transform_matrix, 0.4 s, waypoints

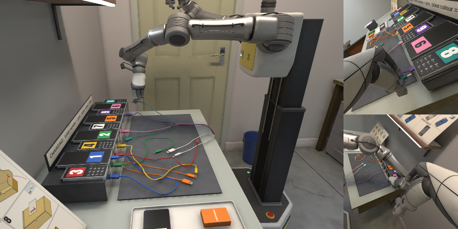R 478 -171 519, -13 12 -98, 72 69 0, 12, tips 16 31 122, 18 71 124, 7 47 80, -11 44 71. L 688 60 78, 7 0 -100, 15 -99 1, 0, tips 18 -42 122, 19 -60 123, 7 -49 68, -11 -47 60. Base. Camera 516 1117 487, -1 -91 -41, -100 1 0
right matrix: -0.682 0.720 -0.126 0.478 0.710 0.694 0.125 -0.171 0.177 -0.005 -0.984 0.519; gripper: 0.012; thumb: 0.016 0.031 0.122; index: 0.018 0.071 0.124; middle: 0.007 0.047 0.080; ring: -0.011 0.044 0.071
left matrix: 0.986 0.152 0.071 0.688 0.152 -0.988 0.003 0.060 0.070 0.008 -0.997 0.078; gripper: 0.000; thumb: 0.018 -0.042 0.122; index: 0.019 -0.060 0.123; middle: 0.007 -0.049 0.068; ring: -0.011 -0.047 0.060
base: 0.000 0.000 0.000

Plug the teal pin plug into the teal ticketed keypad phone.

right matrix: -0.682 0.720 -0.126 0.478 0.710 0.694 0.123 -0.170 0.176 -0.005 -0.984 0.519; thumb: 0.017 0.030 0.122
left matrix: 0.986 0.153 0.071 0.690 0.153 -0.988 0.002 0.061 0.070 0.008 -0.997 0.078; thumb: 0.021 -0.065 0.110; index: 0.024 -0.038 0.110; middle: 0.007 -0.048 0.068; ring: -0.011 -0.046 0.060
